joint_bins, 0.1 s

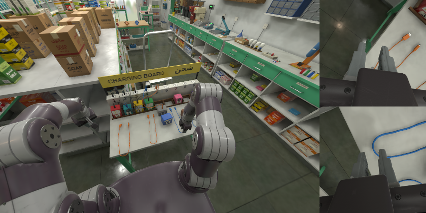R joints 23 15 50 95 0 21 -105, 360 -316 48, -1 0 -100, 99 -14 -1, 22. L joints 8 -9 52 82 -10 37 26, 472 273 234, 29 15 -95, 45 -89 -1, 26. Torso joints 701. Base. Camera 17 -23 776, 64 -19 -74, -29 -96 0

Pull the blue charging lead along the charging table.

128 133 129 125 128 125 134 33 128 128 128 128 128 128 128 70 128 128 128 128
